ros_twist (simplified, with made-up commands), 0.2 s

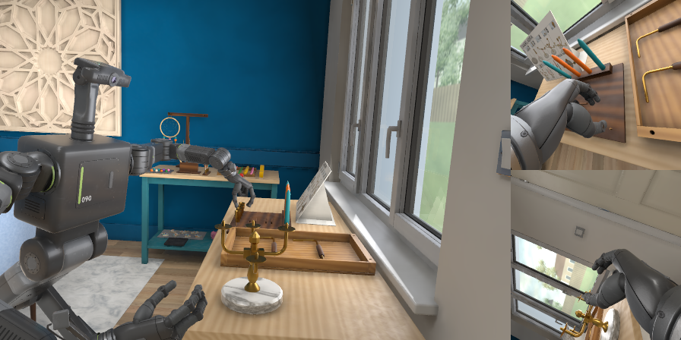R 583 -278 169, 11 90 41, 99 -15 5, 50, tips 15 14 125, 24 79 125, 6 79 125, -10 40 66, -21 39 59. L 332 577 129, 0 -1 -100, -69 -73 0, 41, tips 15 -19 124, 23 -74 125, 6 -75 125, -10 -40 66, -22 -39 60. Base. Camera 939 -850 499, -36 92 -14, 93 37 5

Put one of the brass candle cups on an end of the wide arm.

right_twist: {linear: {x: -0.002, y: 0.001, z: 0.001}, angular: {x: -0.01, y: -0.01, z: 0.00}}
right_gripper: {position: 0.050}
right_thumb: {thumb_x: 0.000, thumb_y: 0.000, thumb_z: 0.000}
right_index: {index_x: 0.000, index_y: 0.000, index_z: 0.000}
right_middle: {middle_x: 0.000, middle_y: 0.000, middle_z: 0.000}
right_ring: {ring_x: 0.000, ring_y: 0.000, ring_z: 0.000}
right_little: {little_x: 0.000, little_y: 0.000, little_z: 0.000}
left_twist: {linear: {x: -0.117, y: 0.189, z: -0.057}, angular: {x: 0.02, y: -0.01, z: 0.46}}
left_gripper: {position: 0.041}
left_thumb: {thumb_x: 0.000, thumb_y: 0.000, thumb_z: 0.000}
left_index: {index_x: 0.000, index_y: 0.000, index_z: 0.000}
left_middle: {middle_x: 0.000, middle_y: 0.000, middle_z: 0.000}
left_ring: {ring_x: 0.000, ring_y: 0.000, ring_z: 0.000}
left_little: {little_x: 0.000, little_y: 0.000, little_z: 0.000}
cmd_vel: {linear: {x: 0.000, y: 0.000}, angular: {z: 0.00}}
